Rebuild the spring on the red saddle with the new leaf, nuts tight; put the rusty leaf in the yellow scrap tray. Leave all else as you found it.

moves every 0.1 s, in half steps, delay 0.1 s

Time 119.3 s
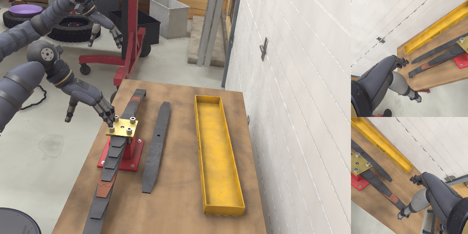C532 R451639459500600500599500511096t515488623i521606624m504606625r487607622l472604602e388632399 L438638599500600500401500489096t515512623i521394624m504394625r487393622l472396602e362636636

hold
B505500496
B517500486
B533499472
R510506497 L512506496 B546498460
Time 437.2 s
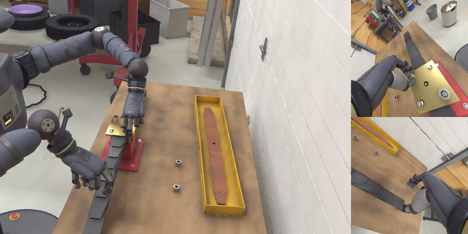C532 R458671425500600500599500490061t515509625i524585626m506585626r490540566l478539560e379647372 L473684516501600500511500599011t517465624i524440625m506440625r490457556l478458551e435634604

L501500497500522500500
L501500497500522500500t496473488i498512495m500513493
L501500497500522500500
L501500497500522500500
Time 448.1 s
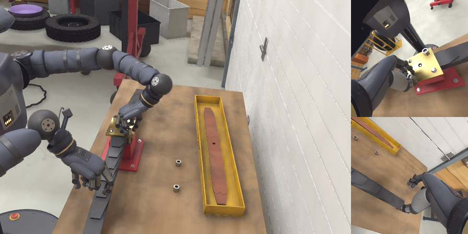C532 R458671425500600500599500490061t515509625i524585626m506585626r490540566l478539560e379647372 L474684515500600500599500512016t523469624i526436626m504438624r491458557l478460552e447640571

Lt493510500m502492501r499501504l501501503
Lt494506501i499496500r500501507
L500500500500498500500i499499500l501502503
L501500502493486499500m501499500r500500504l501501503
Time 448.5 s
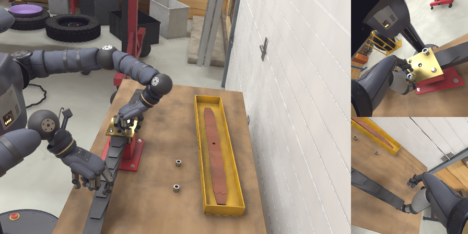C532 R458671425500600500599500490061t515509625i524585626m506585626r490540566l478539560e379647372 L474684515500600500599500513032t516477625i524430626m506430625r490459563l479461555e447640571

L499500503485470497500l500500502
L497500508473450491500r500500502l500500502e484506596
L496500509467436488500
L493498508467428483500t499500500l500500502
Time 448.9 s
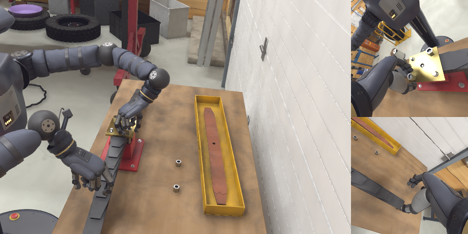C532 R458671425500600500600500490061t515509625i524585626m506585626r490540566l478539560e379647372 L474684515508598485590499544032t516477625i524430626m506429625r490459566l479462558e443642589

L491500505469430480500e444508625
L492502502474438480500
L494502501479450481500
L497502499487470488500
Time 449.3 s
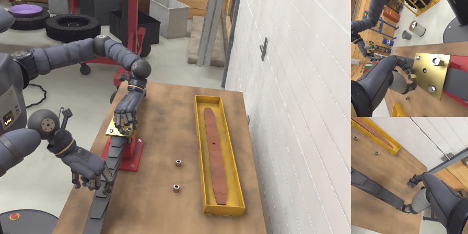C532 R458670425500600500600500490061t515509625i524585626m506585626r490540566l478539560e379647372 L473684516532592476561500579032t515477625i524430625m506429625r490459566l478461559e433643610

L500502500
hold
Li500499500
Lt500494500i500504500m500504500
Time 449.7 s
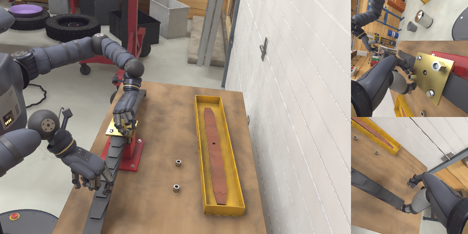C532 R458671425500600500599500490061t515509625i524585626m506585626r490540566l478539560e379647372 L473684516534591475557501582032t515477625i524430625m506429625r490459566l478461559e431643612

Li500505500m500505500
Lt500494500i500506500m500505500
Lt500494500i500506500m500505500
Lt500495500i500506500m500505500
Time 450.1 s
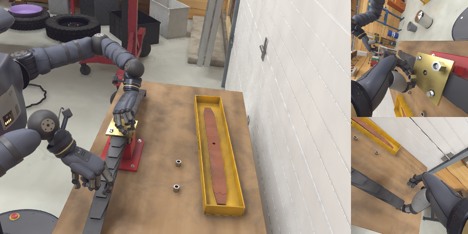C532 R458671425500600500599500490061t515509625i524585626m506585626r490540566l478539560e379647372 L473684516534591475557501582019t515470625i524436626m506435625r490459566l478461559e431643612

Lt500495500i500506500m500505500
Lt500500499i500502500m500505500
Lt501491497i499505498m500503498
Lt502477492i498511496m499509496r500500498l501499498
Lt504466485i497517493m499514492r500500497
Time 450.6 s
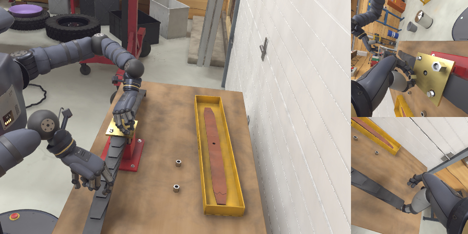C532 R458671425500600500599500490061t515509625i524585626m506585626r490540566l478539560e379647372 L473684516534591475557501582013t515467624i524439625m506439625r490459566l479461559e431643612

L501502502502502499500t504464483i497518493m499516492l501500497
L502502499500510500500i497518493m499517491r499500497l500500497
L504504498500522500500t504469486i498516494m499516492r499500497
L504504500499538498500t505466483i497517493m499517491r500500497l500500498
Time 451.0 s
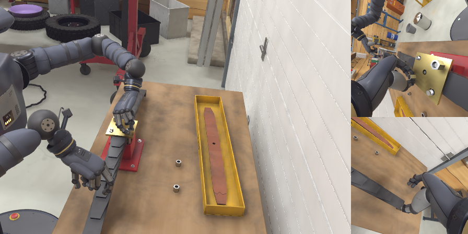C532 R458670425500600500600500490061t515509625i524585626m506585626r490540566l478539560e379647372 L473684516532591473564500577011t515466624i524440625m505439625r490459562l479461555e433644611

L505504502499550498500t504466483i497517493r500500497l501499498e525512465
L506504499500556500500l501499498
L506504499500558500500t501468484r500499497l500499498
L504504498500558500500
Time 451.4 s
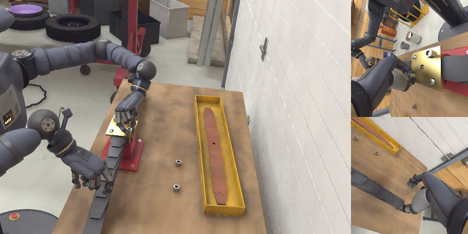C532 R458670425500600500600500490061t515509625i524585626m506585626r490540566l478539560e379647372 L474684516520590462588500548009t520463623i523438626m504440625r490459559l479460553e438647602

L504504498502556499500t497470486i497521492r500499498l500499498e528500441
L504504498502548499500
L502504499500534500500t492471486i497522491r500499499l500499499
L500506500500520500500t489473487
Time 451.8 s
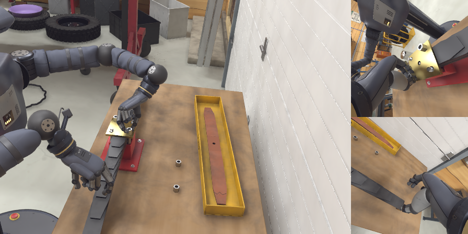C532 R458671425500600500599500490061t515509625i524585626m506585626r490540566l478539560e379647372 L474684516507591458599500516006t525461622i523437626m504442624r490458556l478458551e443647592

L500506500500508500500
Lt486474487i498524490r499499499
hold
Lt490480491i497518493m501512493
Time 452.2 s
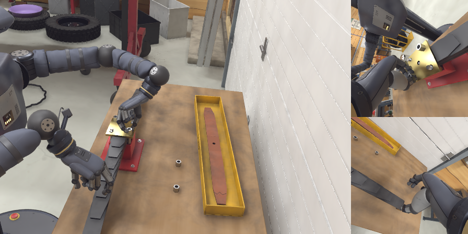C532 R458670425500600500599500490061t515509625i524585626m506585626r490540566l478539560e379647372 L474684516506591459599500515003t524461622i527443624m503441625r490457556l478458551e443647591

Lt496493498i496502500m501505498r501500500
Lt502501500i496492502m501501499
Lt503503500i498491502m501501498
Lt502504500i499490501m501500498
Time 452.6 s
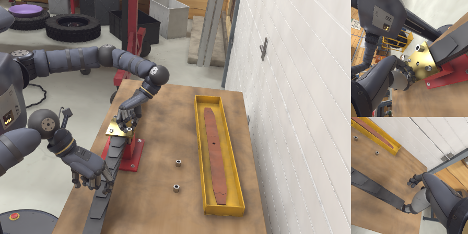C532 R458670425500600500600500490061t515509625i524585626m506585626r490540566l478539560e379647372 L474684516506591459599500514008t525462622i524440625m503438626r491457556l478458551e443647591

Lt500505500i500491501m500499499
Lt495513501i500486501m501492499r499502504l500502504
Lt492515502i499487501m502491500r499501504l500501503
Lt492511502i500488501m503493501r499500505l500502506
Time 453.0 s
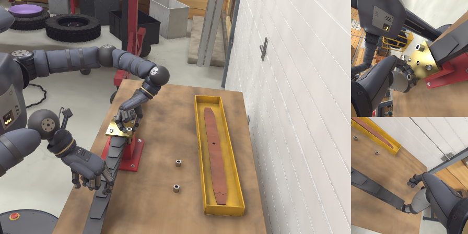C532 R458671425500600500599500490061t515509625i524585626m506585626r490540566l478539560e379647372 L474684516506591458599500514027t521473623i523431625m504431625r490459559l478460554e443647591

L499502498t495504501i501491501m502499501r500501505l500500503
L499498498r500501505l500500503
L499490498t499499500r500501503
L499474498i501498500r500500502l501500502
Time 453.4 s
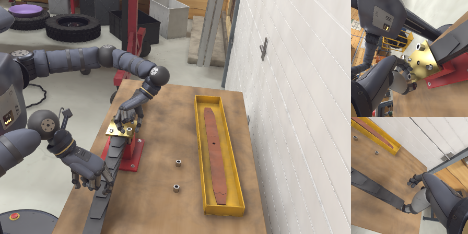C532 R458671425500600500599500490061t515509625i524585626m506585626r490540566l478539560e379647372 L474684516506591458599500514036t516477624i523423626m506429626r490460565l478460557e443647591

L501462497500496500500i500504500
L505470493503478501500i500506500m501500500r500500501e496478506
L514484484507456501500i500506500l500501501e495478512
L528494472511430504500e489480519
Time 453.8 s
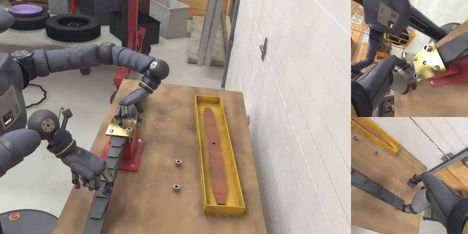C532 R458671425500600500599500490061t515509625i524585626m506585626r490540566l478539560e379647372 L476678514512592462596500530033t516477624i524428626m506430625r490460566l479460559e442643592

L541498461513408507500e493478513
L554498448513398512500e496472497
L565498438511394512500e504462473
L573504432509392513500e507460456
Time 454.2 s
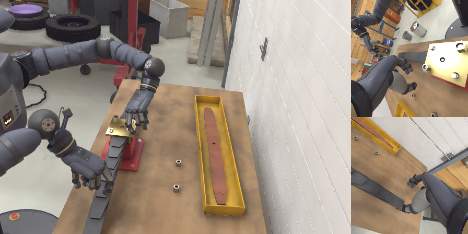C532 R458670425500600500600500490061t515509625i524585626m506585626r490540566l478539560e379647372 L487678505524596485553500585032t516477624i524429626m507430625r490460566l478461560e442637591

L577512430505392515500e509460442
L579534431501394515500e511464425
L580554432498394514500e510470410
L580574437494392514500e508482397
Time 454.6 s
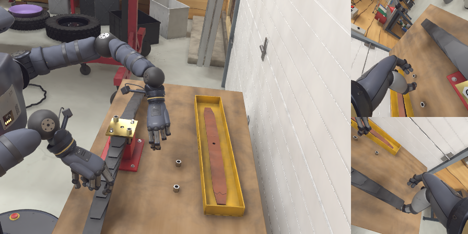C532 R458671425500600500599500490061t515509625i524585626m506585626r490540566l478539560e379647372 L505686489513599505469499595032t516477624i524430626m507430625r490460566l478461560e444630575

L575584440491394513500e505492381
L562586450490398512500
L550580461490404507500e496522390
L536566473491422505500e498540420
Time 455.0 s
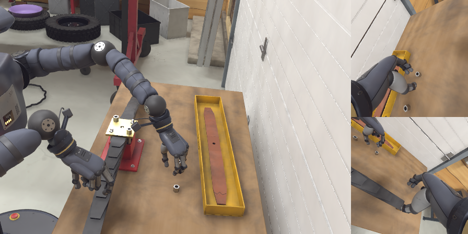C532 R458671425500600500599500490061t515509625i524585626m506585626r490540566l478539560e379647372 L517704480501600503414499551032t516477624i524430626m507430625r490460566l478461560e445631551

L523552484492446502500e502546452
L512534494496472500500e503536480
L504518498499490498500e503522496
hold
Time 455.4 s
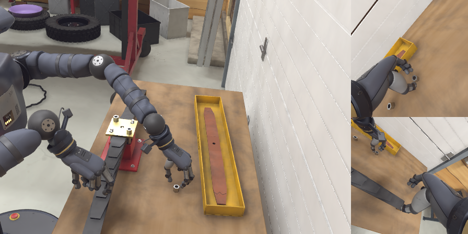C532 R458671425500600500599500490061t515509625i524585626m506585626r490540566l478539560e379647372 L519710478500600500406500535032t516477624i524430626m507430625r490460566l478461560e445639545

L500502500
hold
hold
L499510498
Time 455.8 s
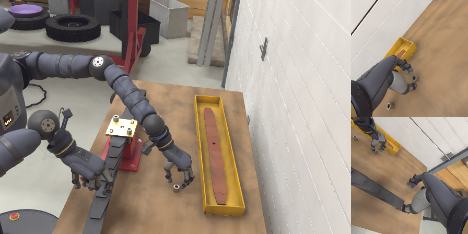C532 R458671425500600500599500490061t515509625i524585626m506585626r490540566l478539560e379647372 L519710478500600500406500535032t516477624i524430626m507430625r490460566l478461560e445639545

L497520499
L497526499e505524502
L500526500e504524503
L501520502e504522503
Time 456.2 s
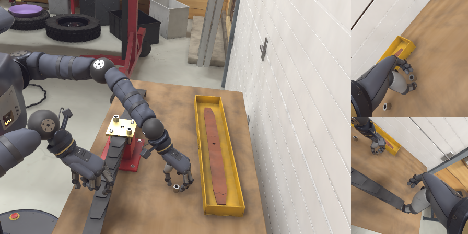C532 R458670425500600500599500490061t515509625i524585626m506585626r490540566l478539560e379647372 L519715478500600500406500535032t516477624i524430626m507430625r490460566l478461560e446643545

L500510500e502514504
L500504500
hold
hold
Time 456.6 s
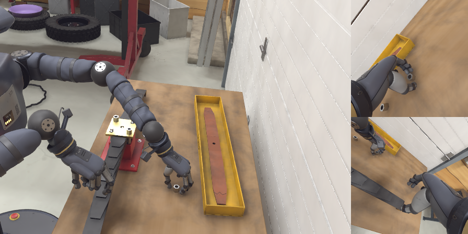C532 R458671425500600500599500490061t515509625i524585626m506585626r490540566l478539560e379647372 L519716478500600500406500535032t516477624i524430626m507430625r490460566l478461560e446645546

Lt499496500i500505500m500505500
Lt499495500i500506500
Lt500495500i500506500m500506500
Lt500495500i500506500m500506500
Lt500495500i500506500m500506500
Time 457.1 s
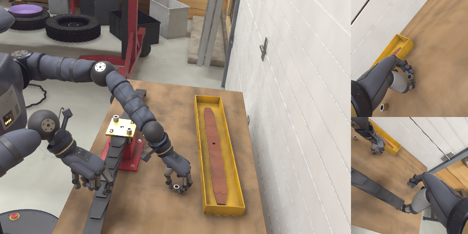C532 R458671425500600500599500490061t515509625i524585626m506585626r490540566l478539560e379647372 L519716478500600500406500535020t515471624i524437626m507436626r490460566l478461560e446645546

Lt500496500i500506500m500506500
Lt500500499i500507500m500501500
Lt500496499i500503499m499503499
Lt501488497i499504498m499505497r500500498l501500499
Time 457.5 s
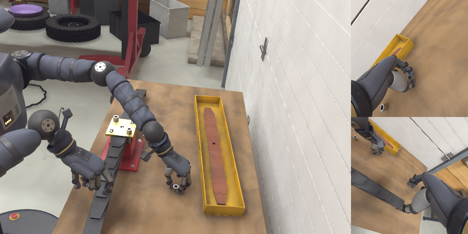C532 R458671425500600500599500490061t515509625i524585626m506585626r490540566l478539560e379647372 L519716478500600500406500535013t515470624i524443626m506440626r490460566l478461559e446645546

Lt501484496i499504498m499507497r500500497l501500497
L498498501t501486496i499504498m500507497
L498490501i499505498m500508497r500500497l501500497
L499476503500496500500r500500497e500492509
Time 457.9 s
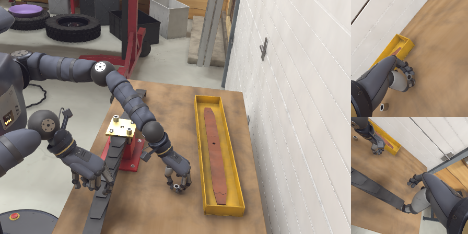C532 R458671425500600500599500490061t515509625i524585626m506585626r490540566l478539560e379647372 L519716478500600500406500535011t516467624i524443625m506439626r490460563l479461556e446644546

L493450513500480500500l501499498e500474518
L481428525500458500500t500488496m500509496r500500497l500500498
L464414545500428500500t500487496l500500498e490430521
L447410563501406502500t500484495i498507498m500511495r500499497l500500498e486424512
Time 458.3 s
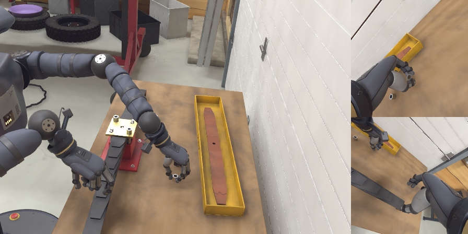C532 R458671425500600500599500490061t515509625i524585626m506585626r490540566l478539560e379647372 L515702483500600500400500506011t516467624i524443625m507439626r490460559l479461554e445635550

L436406582501392502500t501482494m499511495l500499498e479420511
L427408595501386502500r500499498e476422510
L421420601501382502500i499507497r500499498l500499499e477438512
L419434601501382502500l500499499e481454516
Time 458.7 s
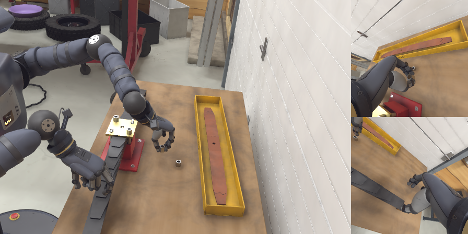C532 R458671425500600500600500490061t515509625i524585626m506585626r490540566l478539560e379647372 L500683502501600499427500432010t515467624i523443625m506440626r490459557l479459552e441619553

L419460601502384504500e486466521
L419484601502384504500t500483494r499498499l500499499e493478530
L424498597502382504500e500492540
L432500586502386504500e502500548
